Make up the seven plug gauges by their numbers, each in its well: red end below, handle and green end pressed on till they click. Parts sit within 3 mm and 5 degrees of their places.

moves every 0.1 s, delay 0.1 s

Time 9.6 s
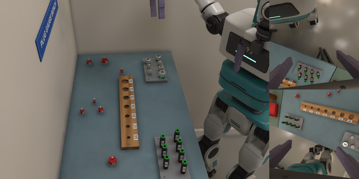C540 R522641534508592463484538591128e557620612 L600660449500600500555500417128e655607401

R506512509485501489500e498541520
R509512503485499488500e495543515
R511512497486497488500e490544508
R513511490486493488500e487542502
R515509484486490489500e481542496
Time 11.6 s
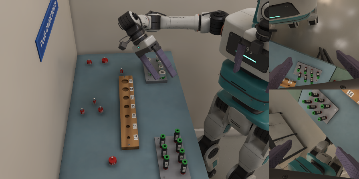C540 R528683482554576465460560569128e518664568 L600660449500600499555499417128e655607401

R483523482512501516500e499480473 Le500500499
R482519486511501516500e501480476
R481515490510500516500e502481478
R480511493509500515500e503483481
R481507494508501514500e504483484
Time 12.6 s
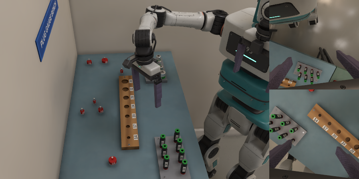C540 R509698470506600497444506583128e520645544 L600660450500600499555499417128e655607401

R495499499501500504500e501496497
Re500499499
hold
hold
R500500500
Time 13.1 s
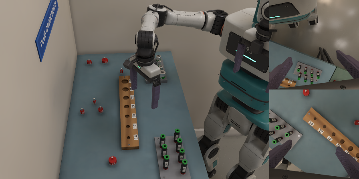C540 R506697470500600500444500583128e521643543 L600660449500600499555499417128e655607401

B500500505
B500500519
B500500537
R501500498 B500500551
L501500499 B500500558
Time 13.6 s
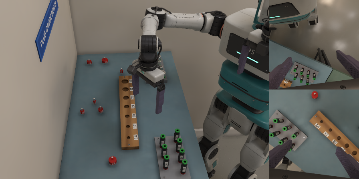C540 R510697460500600499438500578128e519643536 L605660447500600499562499421128e662607402

R501500499 B500500559
B500500554
B500500543
R499500501 B500500526
R498500501500500500500 B502500509
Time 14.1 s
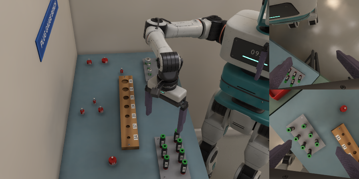C540 R524697435500600500424500564128e518643510 L619660441500600499576500435128e685607409

R498500502 B512500500
B527500499
B541500500
B549500500
B548500500
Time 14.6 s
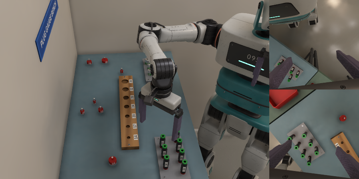C540 R516697424500600500423500564128e511643500 L611660431500600499577500436128e680607402

B539500500
B524500500
B508500499
B499500494
B498500485
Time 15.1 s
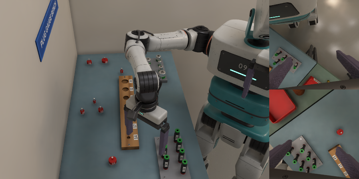C540 R506698413500600500423500564128e499643487 L601660419500600500576500435128e668607388

B499500474
L497501499 B500500465
R499500501 B501500456
B501500448
B500500442
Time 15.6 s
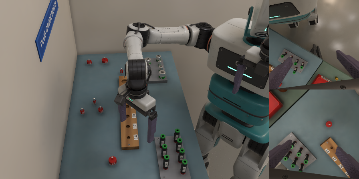C540 R497697429500600500432500574128e500643501 L592660423500600499567500426128e656607384

B500500436
R500500501 B500500430
B500500426
B500500424
B500500423
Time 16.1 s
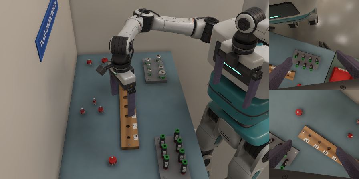C540 R484697465500600500454500589128e506643532 L574660433500600499545499411128e627607379

B500500422
B500500423
B500500425
R500500500 B500500429
B500500433
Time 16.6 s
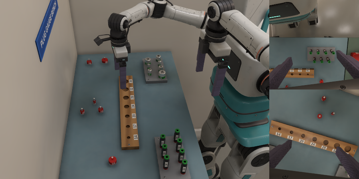C540 R482697507500600500482500598128e523643565 L559660450500600499517499401128e593607382

B500500439
B500500446
R500500499 B500500453
B500500461
B500500471
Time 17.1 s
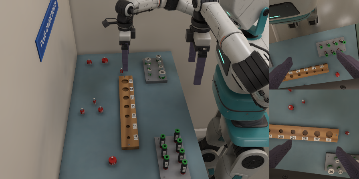C540 R488697536500600500504500600128e541643585 L551660464500600499496499400128e568607392

B500500480
R500500499 B500500490
L500500499
R500500499
hold
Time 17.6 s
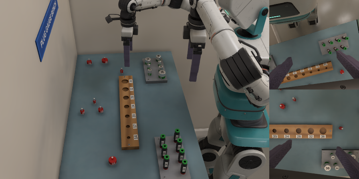C540 R491697543500600500509500600128e548643590 L549660468500600500490499400128e562607395

hold
hold
R497501495500505499460
R494502491500511497460
R492504488499515496460
R490505487499517497500
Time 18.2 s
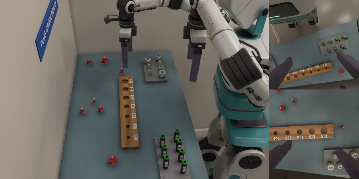C540 R489698541502600500517500599128e546643587 L550660468500600500491499400128e562607395

R490507487499517497460
R491508486498517497460
R491509486498518497460
R491510487498518497460
R491511488498517497464
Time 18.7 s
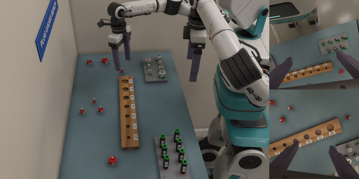C540 R484702533508600495549500587077e541646576 L549660468500600499491499400128e562607395

R491511488498517497500
R492511487497517497500
R491511487497517497500
R491511488497517498500
R491512488497518498500
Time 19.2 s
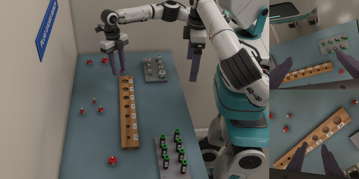C540 R479708526512598487575500566041e538650567 L549660468500600499490499400128e562607395

R491512488496518498500
R491512488496517499500
R491512488496517499500
R491512488496517499500
R490513488496517499500
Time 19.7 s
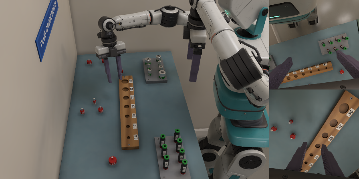C540 R474715519510597476593500537041e537655563 L549660468500600500490499400128e562607395

R490512488496518499500
R490512488496518500500
R490511489496517500500
R490511489496517500500
R489512488496517500500
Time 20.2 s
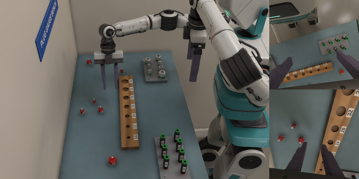C540 R469721513501594467600500504041e537659563 L549660468500600500490500400128e562607395

R488512488496518501500
R489511488496518501500
R489511489496517501500
R488510489496517502500
R488510488496518502500
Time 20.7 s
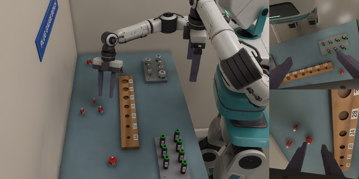C540 R462728506488592462595500470041e538664565 L549660468500600500491500400128e562607395

R488509488496517502500
R490506490497514502500
R492504492498511502500
R495503496499506501500
R499501498499502500500
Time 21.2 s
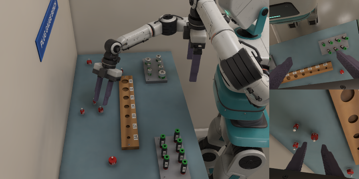C540 R457732501474589462583500444041e538666566 L549660468500600500491500400128e562607395

hold
hold
R499508501
R499516501500500501500
R499520500
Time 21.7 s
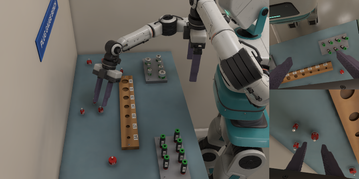C540 R456734500473588461582500442041e538667565 L550660468500600500490500400128e562607395

R499520500
R500516500
R500510500
hold
hold
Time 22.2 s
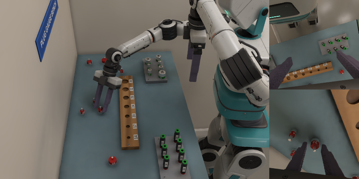C540 R456743500472588461582500442041e538672564 L549660468500600500490500400128e562607395

R500500501
R500500501501500500470
hold
hold
hold
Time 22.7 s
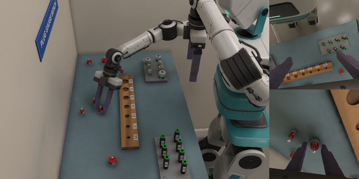C540 R456743500472588462582501442041e538672564 L549660468500600500490500400128e562607395

hold
hold
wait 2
R500498500
R500494500
R504491500
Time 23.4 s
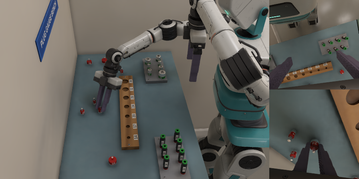C540 R456743500473588462582501442022e538672564 L549660468500600500491500400128e562607395

R513492501
R524491503
R534487504e508484538
R540486505e510482538
R542487507e511485534
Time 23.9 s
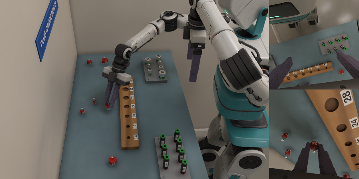C540 R466738501472588462581502442022e540667576 L549660468500600500491500400128e562607395

R539492507e511490528
R532498506e510494522
R524503504e508498516
R515503503e504499508
R507501501
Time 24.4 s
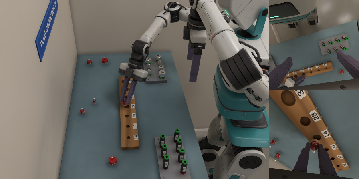C540 R486735505472588462582501442022e546662591 L549660468500600500491500400128e562607395

R502500500
hold
hold
R500500500
R500502500
R500506501
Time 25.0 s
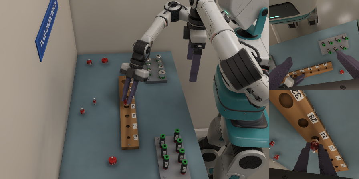C540 R487735505473588462582501442022e546661592 L549660468500600500491500400128e562607395

R500507501
R500506500
R500505500
R500505500
R500504500
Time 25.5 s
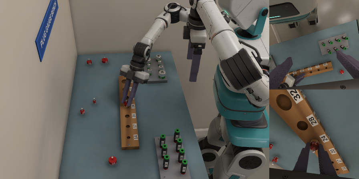C540 R487739505472588462582501442022e546663592 L549660468500600500490500400128e562607395

R500504500
R500504500
R500504500
hold
R500502501
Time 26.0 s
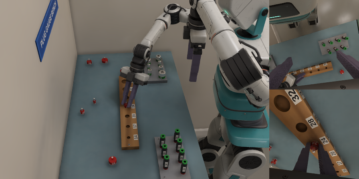C540 R487741505472588462582501442022e546664591 L550660468500600500490500400128e562607395

hold
hold
R500500500
hold
hold
hold
R500500500500500500512
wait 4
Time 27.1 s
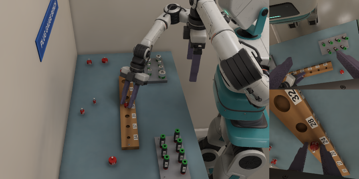C540 R487741505473588462582501442034e546664591 L549660468500600500491500400128e562607395

hold
R500498500 L498500502500499500460
R500494500 L494501506500496499460
R500489500 L488505511500492497460
R500482500 L481510516500487495460
R497477505499502500511 L475515518501484495460
R490475516499506500500 L473518517501483495460e485503516
